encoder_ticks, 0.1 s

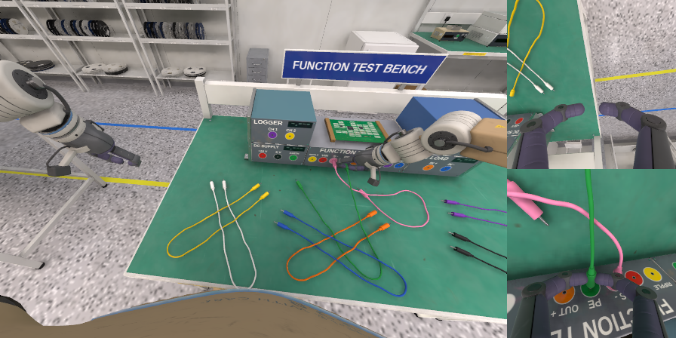R joints 94 44 -112 84 -41 -2 44, 545 -291 896, 43 24 -87, -1 97 26, 7, tips 0 -12 129, 0 11 130. L joints 142 62 -127 128 -74 9 56, 366 372 1044, 29 -3 -96, 10 99 0, 19, tips 0 18 130, 0 -17 130. Torso joints 518. Base. Camera 96 8 1383, 64 6 -77, 10 -99 0
3112,2546,770,3009,1581,2020,2548,7,0,-12,129,0,11,130,3663,2757,598,3502,1207,2147,2687,19,0,18,130,0,-17,130,518,0,0,2048

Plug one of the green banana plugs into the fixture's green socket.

3110,2536,771,2986,1583,2029,2542,0,0,-2,123,0,-6,119,3661,2756,598,3500,1208,2147,2686,19,0,18,130,0,-17,131,518,0,0,2048
